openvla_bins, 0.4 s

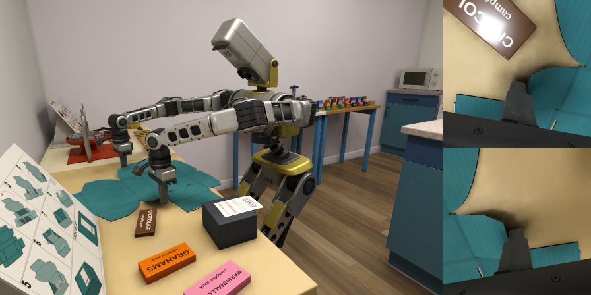R -427 91 1131, 2 96 29, -62 -21 75, 0. L -190 174 847, 2 95 30, -62 -22 75, 0. Base. Camera 432, -2 -96 -29

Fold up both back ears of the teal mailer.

143 106 100 92 138 100 0 112 95 139 164 118 156 0 128 128 128
